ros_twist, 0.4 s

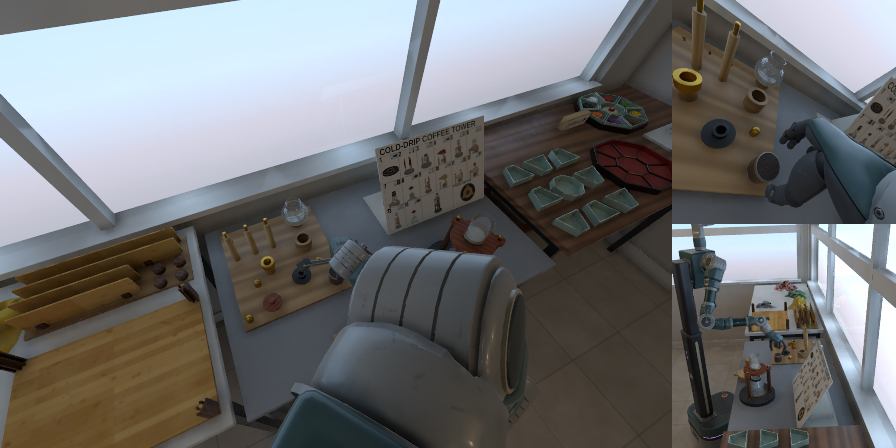R 283 -438 98, 0 0 -100, 58 -82 0, 63, tips 15 7 124, 24 85 125, 6 86 125, -10 40 66, -21 40 59. Base. Head -61 53. Camera 86 -70 843, 29 -53 -80, -88 -48 0

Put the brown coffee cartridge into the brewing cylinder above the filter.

twist: {linear: {x: 0.007, y: 0.004, z: -0.044}, angular: {x: 0.00, y: 0.00, z: 0.00}}
gripper: {position: 0.052}
thumb: {thumb_x: 0.000, thumb_y: 0.015, thumb_z: 0.000}
index: {index_x: 0.000, index_y: -0.015, index_z: 0.000}
middle: {middle_x: 0.000, middle_y: -0.013, middle_z: 0.000}
ring: {ring_x: 0.000, ring_y: 0.000, ring_z: 0.000}
little: {little_x: 0.000, little_y: 0.000, little_z: 0.000}
cmd_vel: {linear: {x: 0.000, y: 0.000}, angular: {z: 0.000}}
head: {pan: 0.00, tilt: 0.00}
